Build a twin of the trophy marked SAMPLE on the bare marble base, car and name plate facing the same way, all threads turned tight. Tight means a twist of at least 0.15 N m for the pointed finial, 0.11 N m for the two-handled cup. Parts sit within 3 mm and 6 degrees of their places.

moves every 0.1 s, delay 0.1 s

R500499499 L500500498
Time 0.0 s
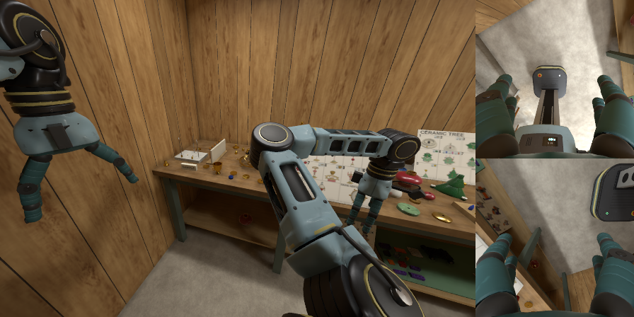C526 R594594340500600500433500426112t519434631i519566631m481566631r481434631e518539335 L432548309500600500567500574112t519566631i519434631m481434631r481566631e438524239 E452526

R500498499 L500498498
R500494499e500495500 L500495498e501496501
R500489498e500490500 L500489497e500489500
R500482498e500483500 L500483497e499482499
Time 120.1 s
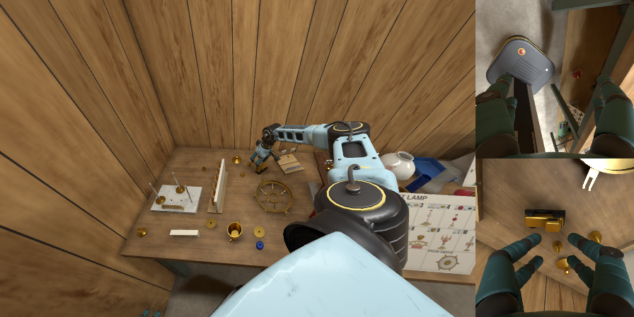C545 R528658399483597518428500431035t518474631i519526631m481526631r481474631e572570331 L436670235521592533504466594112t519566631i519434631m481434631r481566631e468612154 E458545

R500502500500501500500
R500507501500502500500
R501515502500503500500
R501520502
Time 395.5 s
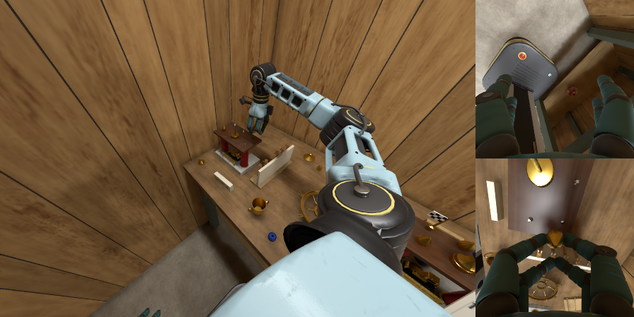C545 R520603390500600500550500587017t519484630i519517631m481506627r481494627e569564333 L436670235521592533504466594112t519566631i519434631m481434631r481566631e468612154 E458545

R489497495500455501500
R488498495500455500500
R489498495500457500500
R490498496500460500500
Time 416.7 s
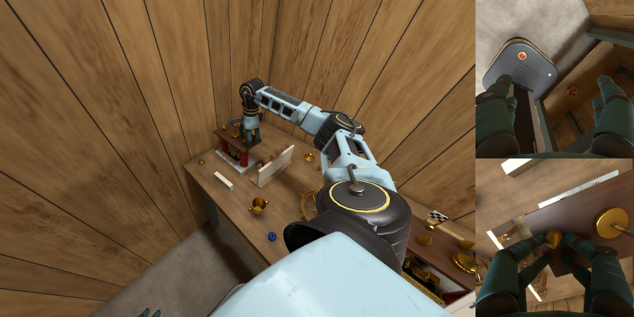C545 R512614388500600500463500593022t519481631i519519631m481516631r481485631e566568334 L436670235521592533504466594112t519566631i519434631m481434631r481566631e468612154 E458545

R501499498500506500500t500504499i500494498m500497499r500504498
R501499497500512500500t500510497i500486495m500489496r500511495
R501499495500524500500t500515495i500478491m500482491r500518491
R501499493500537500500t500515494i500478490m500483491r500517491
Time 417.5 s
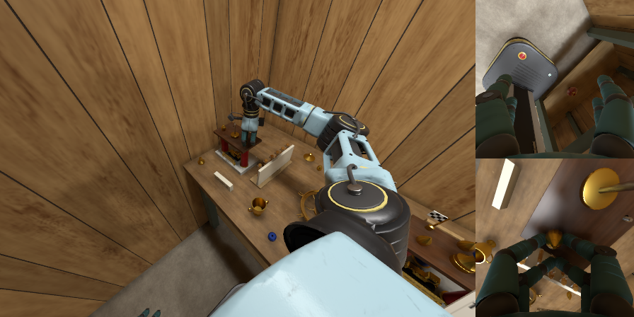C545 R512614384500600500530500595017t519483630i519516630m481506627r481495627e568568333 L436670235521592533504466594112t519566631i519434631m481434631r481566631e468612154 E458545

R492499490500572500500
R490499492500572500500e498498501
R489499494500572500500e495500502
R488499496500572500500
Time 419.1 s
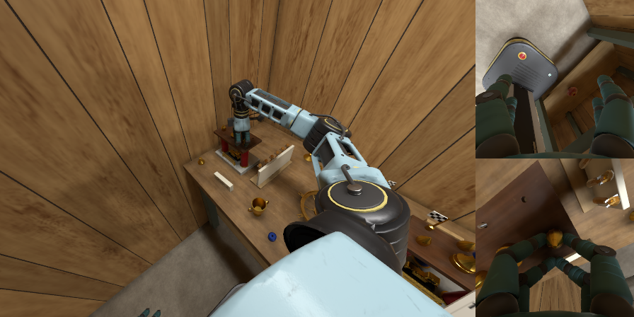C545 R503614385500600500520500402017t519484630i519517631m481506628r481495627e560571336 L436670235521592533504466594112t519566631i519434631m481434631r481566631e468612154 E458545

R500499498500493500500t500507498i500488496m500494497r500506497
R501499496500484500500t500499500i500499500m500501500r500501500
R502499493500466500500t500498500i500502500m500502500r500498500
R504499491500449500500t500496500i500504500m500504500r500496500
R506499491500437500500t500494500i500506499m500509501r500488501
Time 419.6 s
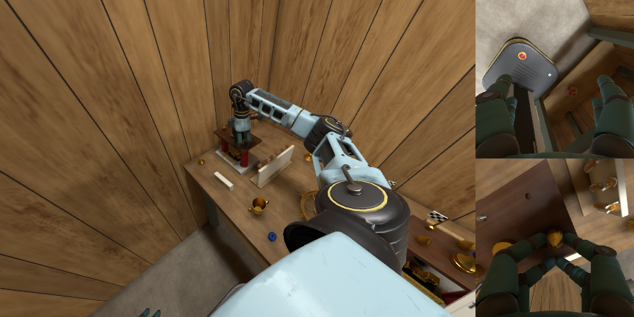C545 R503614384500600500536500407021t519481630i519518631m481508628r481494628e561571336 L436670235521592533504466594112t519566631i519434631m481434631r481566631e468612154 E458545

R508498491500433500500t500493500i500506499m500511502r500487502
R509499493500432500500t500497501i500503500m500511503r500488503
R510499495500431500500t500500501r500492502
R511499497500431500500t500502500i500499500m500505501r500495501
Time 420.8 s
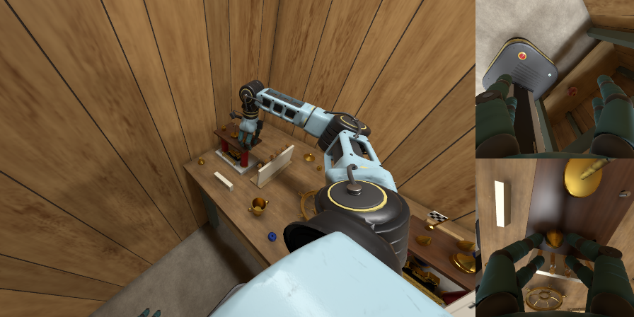C545 R512614384500600500542500591030t519477631i519523631m481523631r481476631e569567333 L436670235521592533504466594112t519566631i519434631m481434631r481566631e468612154 E458545

R499499509500435500500
R499499506500454500500
R499499502500475500500
hold
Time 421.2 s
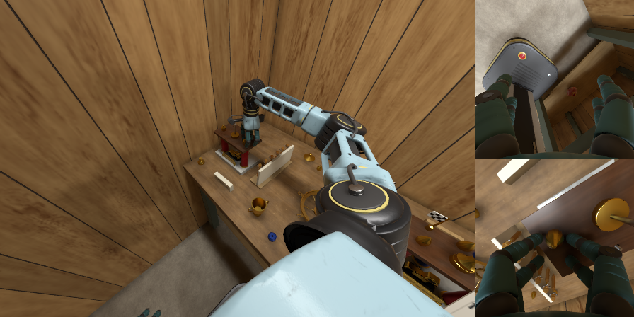C545 R512614387500600500471500596030t519477631i519523631m481523631r481476631e567568334 L436670235521592533504466594112t519566631i519434631m481434631r481566631e468612154 E458545

hold
hold
hold
R499499499t500511500i500489500m500489500r500511500
Rt500503500i500495499m500495499r500506499
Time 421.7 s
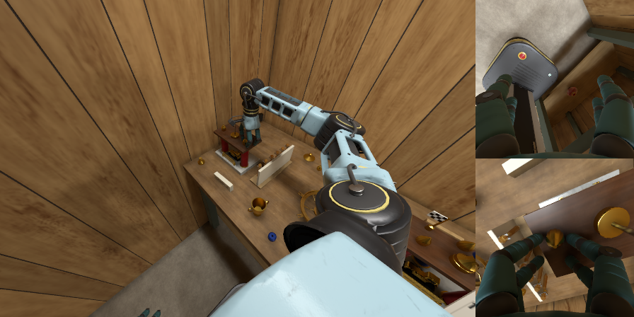C545 R512614387500600500463500593030t519477631i519523631m481523631r481476631e566568334 L436670235521592533504466594112t519566631i519434631m481434631r481566631e468612154 E458545

Rt500503500i500497500m500497500r500504500
R500499499500501500500i500501500m500496500r500505500
Rt499500500
R500499499500503500500
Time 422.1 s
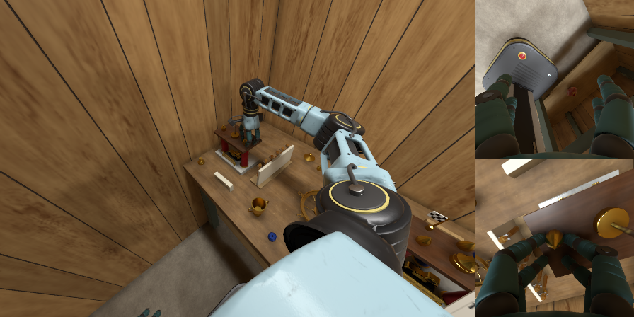C545 R512614387500600500463500593022t519481631i519519631m481517631r481483631e566568334 L436670235521592533504466594112t519566631i519434631m481434631r481566631e468612154 E458545

R500499498501507500500t500504499i500495499m500497499r500504499
R500499497501513500500t500509497i500486495m500489495r500511495
R501499495500524500500t500515494i500479491m500482491r500518490
R501499493500536500500t500515494i500479491m500483492r500517491
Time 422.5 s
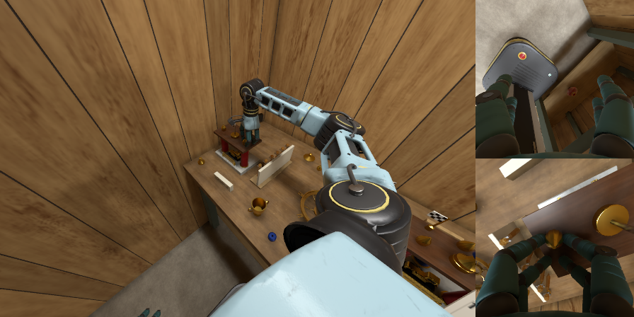C545 R512614387500600500470500595019t518482631i519517631m481511629r481490630e566568334 L436670235521592533504466594112t519566631i519434631m481434631r481566631e468612154 E458545

R500498490500551500500t500515494i500479491
R498498489500562500500r500512494
R496498488500569500500i500479491
R494498489500572500500
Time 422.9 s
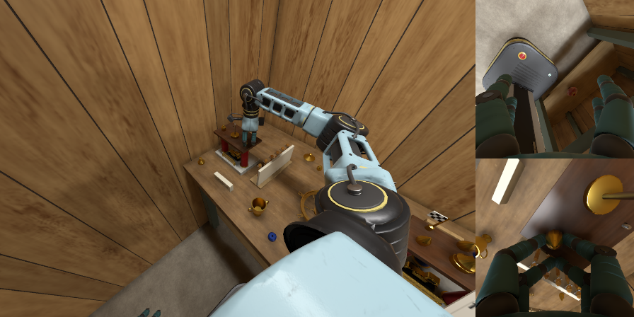C545 R512614385500600500521500598017t518483630i519517630m481506627r481495627e568568333 L436670235521592533504466594112t519566631i519434631m481434631r481566631e468612154 E458545

R492498490500572500500
R490499492500572500500e498498501
R489499494500572500500e495500502
R488498496500572500500
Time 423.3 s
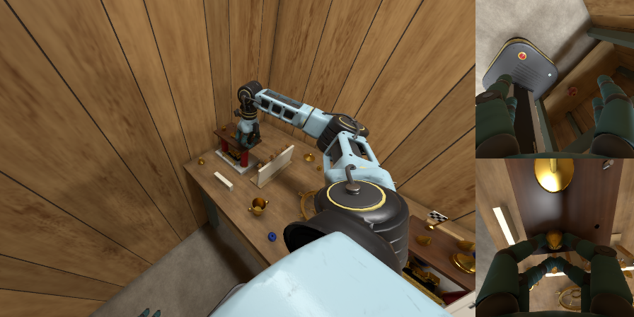C545 R510614382500600500586500551017t518483630i519517630m481506627r481495627e568568333 L436670235521592533504466594112t519566631i519434631m481434631r481566631e468612154 E458545

R488498498500572500500
R488499501501572500500
R489499503501572500500
R490499505501572500500
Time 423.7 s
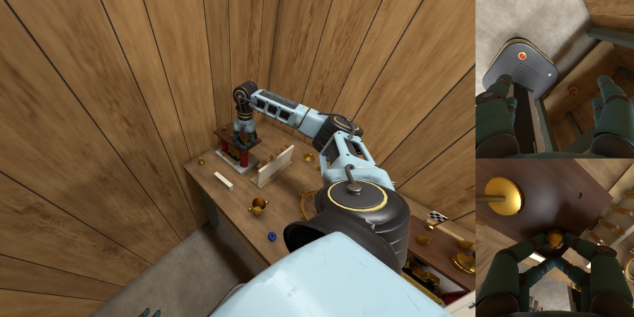C545 R506614381500600500595500470017t518484630i519517631m481506627r481495627e565569334 L436670235520592533504466594112t519566631i519434631m481434631r481566631e468612154 E458545

R492498507500572500500
R493498508500568500500
R496498506500549500500
hold
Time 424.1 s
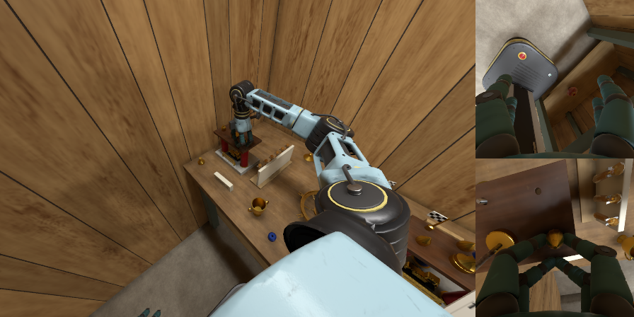C545 R503614384500600499542499409017t518484630i519517631m481506627r481495627e561571335 L436670235520592533504466594112t519566631i519434631m481434631r481566631e468612154 E458545

R499499500501509500500t501513495i500477490
hold
hold
hold
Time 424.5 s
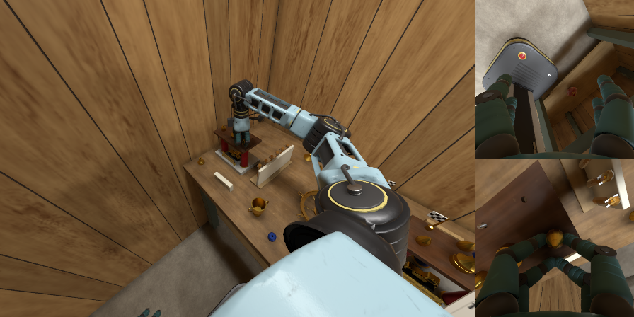C545 R503615385500600500520500402017t519484630i519517631m481506627r481495627e560571336 L436670235520592533504466594112t519566631i519434631m481434631r481566631e468612154 E458545

R500498498500493500500t500507498i500488496m500494497r500506497
R500498496500483500500t499500500i500499500m500501500r500501500
R502498493500465500500t500498500i500502500m500502500r500498500
R504499491501448500500t500496500i500504500m500504500r500496500
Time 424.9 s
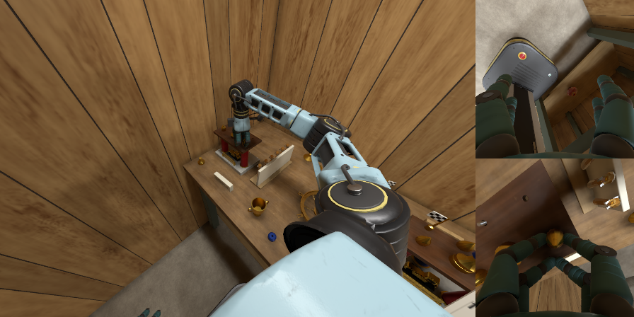C545 R503614385500600500526500403019t519483630i519518631m481507628r481494628e560571336 L436670235520592533504466594112t519566631i519434631m481434631r481566631e468612154 E458545

R506499490501437500500t500494500i500505499m500509501r500489501
R508499491500433500500t500494500i500505499m500512502r500487502
R510499493500432500500t500497501i500502500m500511503r500488503
R511499495500431500500m500508502r500492502
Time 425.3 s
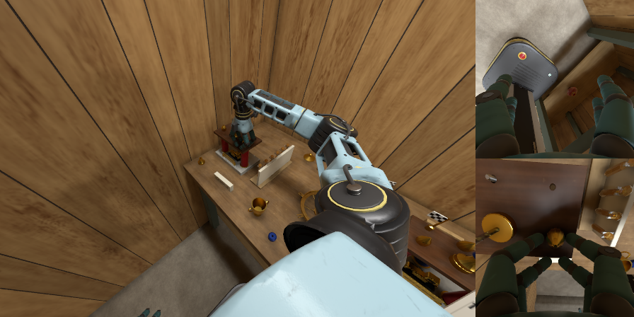C545 R505614382500600500579500439030t519477631i519523631m481515629r481486629e564570335 L436670235521592533504466594112t519566631i519434631m481434631r481566631e468612154 E458545

R511499497500431500500
R511499499500431500500m500503501r500497501
R511499501500431500500
R510499503500431500500
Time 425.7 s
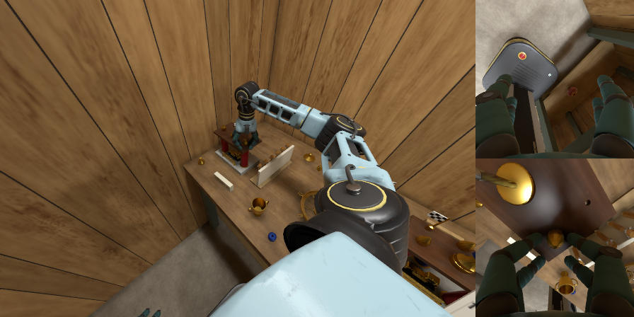C545 R508614381500600500599500514032t519476631i519524631m481522631r481478631e567568334 L436670235521592533504466594112t519566631i519434631m481434631r481566631e468612154 E458545

R509499505500431500500
R507499507500431500500
R506499508500431500500
R504499509500431500500
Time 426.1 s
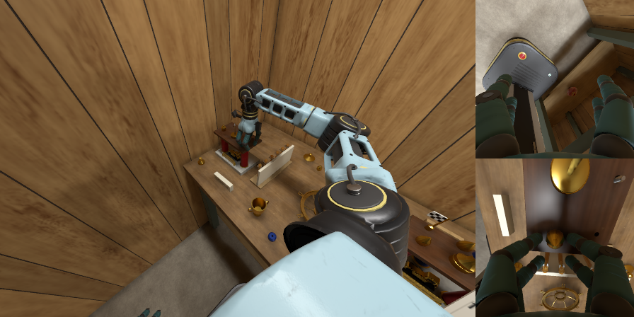C545 R511614383500600500559500581032t519476631i519524631m481523631r481477631e569568333 L436670235521592533504466594112t519566631i519434631m481434631r481566631e468612154 E458545

R502499509500432500500
R499499509500435500500
R499499506501454500500
R499499503501475500500
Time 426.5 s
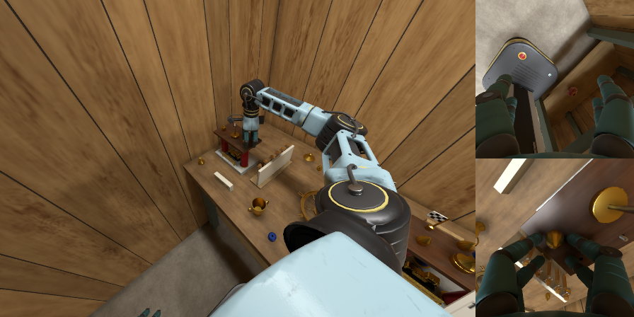C545 R512614386500600499484501599032t519476631i519524631m481523631r481477631e567568334 L436670235520592533504466594112t519566631i519434631m481434631r481566631e468612154 E458545

hold
R500499499500498500500
hold
hold
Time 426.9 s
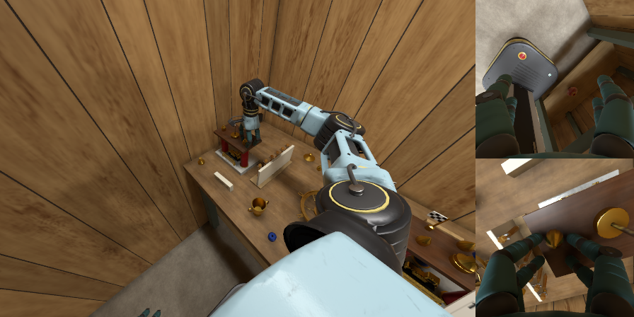C545 R512614388500600500463500593032t519476631i519524631m481523631r481477631e566568334 L436670235521592533504466594112t519566631i519434631m481434631r481566631e468612154 E458545

hold
Rt500511500i500489500m500489500r500510500
Rt500505499i500494499m500494499r500506499
Rt500505500i500496500m500496500r500504500
R500499498500501500500t500502499m500497500r500503500
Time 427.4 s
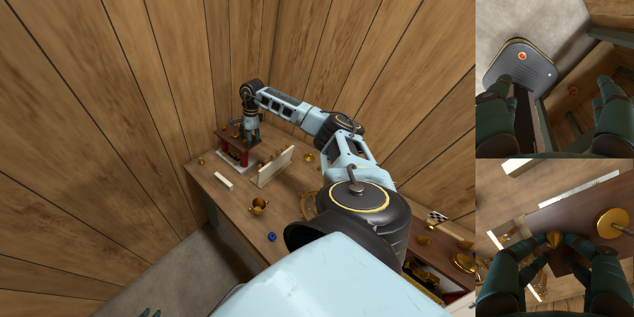C545 R512614388500600500463500593021t519481632i519519631m481517631r481482631e566568334 L436670235521592533504466594112t519566631i519434631m481434631r481566631e468612154 E458545

R500499498500502500500t500508497i500490497m500491497r500509497
R500499498500503500500t500514495i500481493m500483493r500517493
R500498498500506500500t500516493i500476489m500480490r500520490
R501498497500512500500i500477490m500486493r500514493
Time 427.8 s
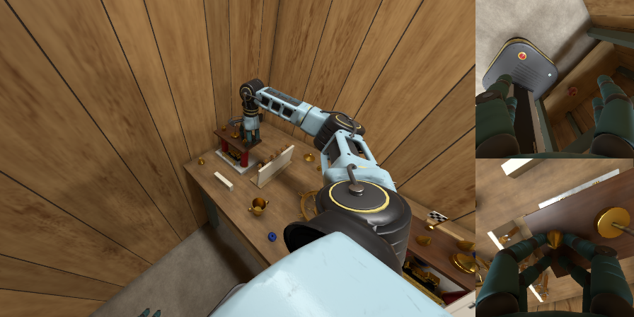C545 R512615387500600500465500594019t519483631i519518631m481509629r481491629e566568334 L436670235521592533504466594112t519566631i519434631m481434631r481566631e468612154 E458545

R501498495501524500500t500516494i500477490
R501498493501537500500m500489495
R500498490500552500500
R498498489500562500500
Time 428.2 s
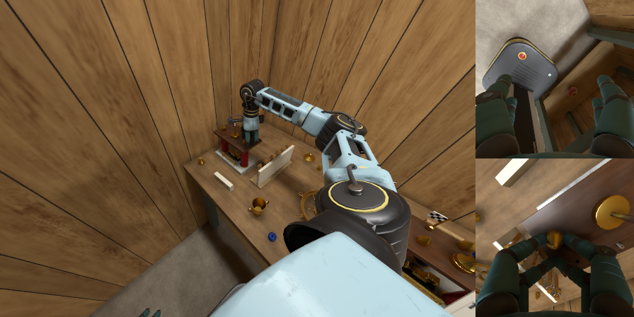C545 R512614386500600500487500599017t519484631i519517631m481506627r481494627e567568334 L436670235521592533504466594112t519566631i519434631m481434631r481566631e468612154 E458545

R496498488500569500500
R494498489500571500500
R492499490500572501500
R491499491500572501500
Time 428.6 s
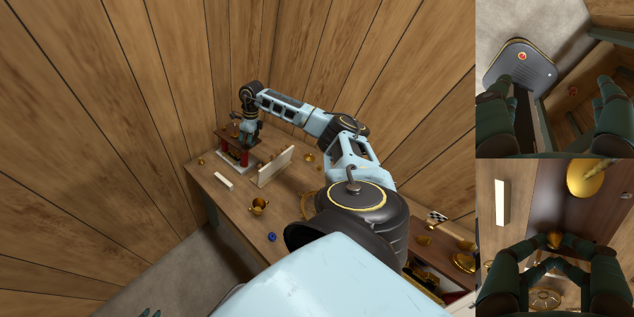C545 R511614383500600500558500581017t519484631i519517631m481505627r481494627e569568333 L436670235521592533504466594112t519566631i519434631m481434631r481566631e468612154 E458545

R490499493500572500500e496499502
R489498496500572500500e493501503
R488498498500572500500e490502504
R489498500500572500500
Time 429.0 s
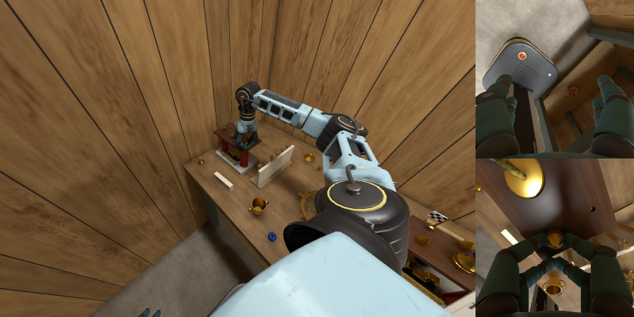C545 R508614381500600500599500512017t519484631i519517631m481505627r481494627e567568333 L436670235521592533504466594112t519566631i519434631m481434631r481566631e468612154 E458545

R489498503500572500500
R490498505500572500500
R492499507501573500500
R494499507501569500500
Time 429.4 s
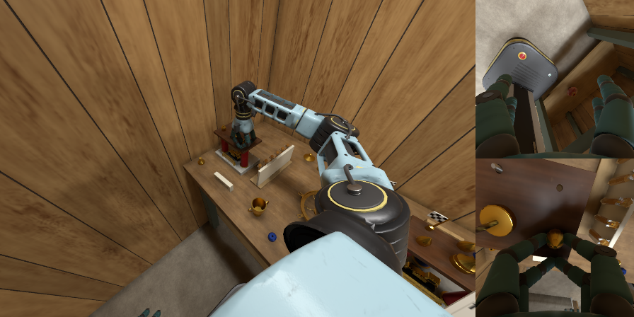C545 R505614382500600500575500434017t519484631i519518631m481505627r481494627e563570335 L436670235520592533504466594112t519566631i519434631m481434631r481566631e468612154 E458545

R496499505500549499500
R498498502500526500500
R499498499500509500500
hold
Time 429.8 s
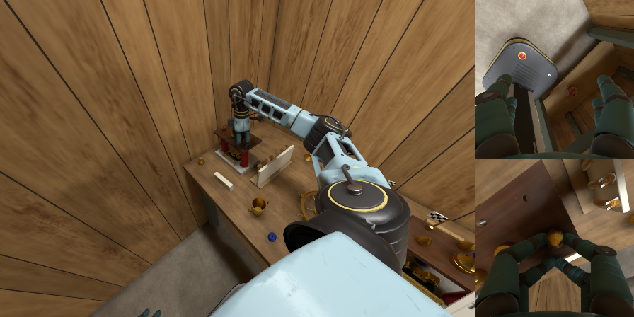C545 R503615385500600499522499403017t519484631i519517631m481505627r481494627e560571335 L436670235520592533504466594112t519566631i519434631m481434631r481566631e468612154 E458545

hold
hold
R500498497500493500500t500507498i500487496m500495498r500506498
R500498495500483500500t499500500i500499500m500501500r500501500
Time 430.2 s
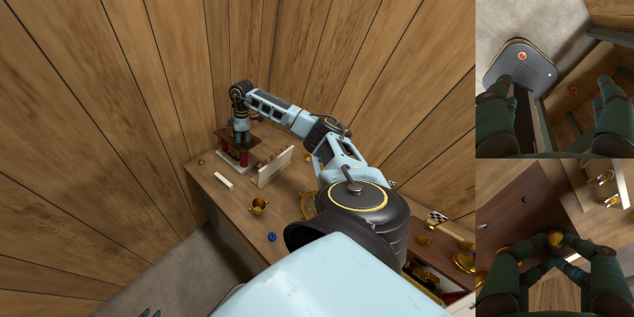C545 R503615385500600500520500402017t519484631i519517631m481505627r481494627e560571335 L436670235520592533504466594112t519566631i519434631m481434631r481566631e468612154 E458545

R502499492500465500500t500498500i500502500m500502500r500498500
R504499490501449500500t500496500i500504500m500504500r500496500
R506499490501437500500t500494499i500506499m500510501r500490501
R508499491501433500500t500494499i500506499m500512502r500488502
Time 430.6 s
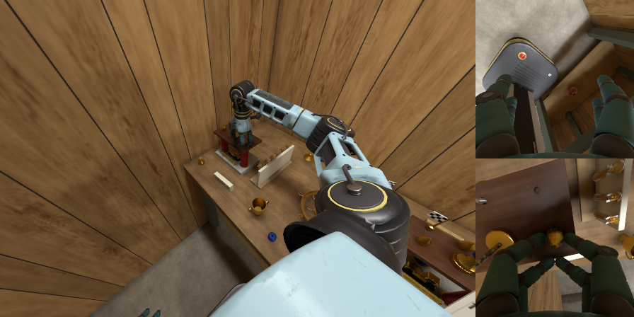C545 R504614383500600500558500418025t519480631i519521631m481509628r481491628e562571335 L436670235521592533504466594112t519566631i519434631m481434631r481566631e468612154 E458545

R509499493500431500500t500497500i500502500m500511503r500489503
R511499495500431500500m500508502r500492502
R511499497500431500500t500501500
R511499499500432500500m500503501r500497501
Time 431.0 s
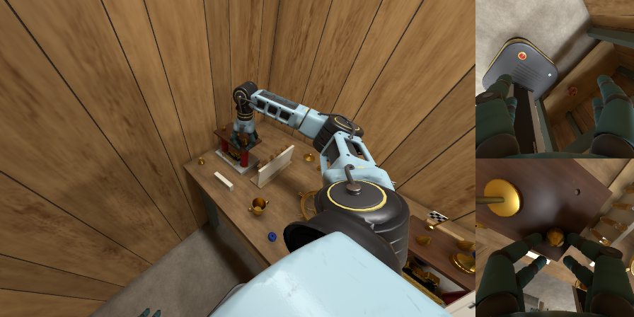C545 R507614381500600500599500484032t519475631i519524631m481521630r481479630e566569334 L436670235521592533504466594112t519566631i519434631m481434631r481566631e468612154 E458545

R511499501500431500500
R510499503500431500500
R509499505500431500500m500501500r500499500
R507499507500431500500
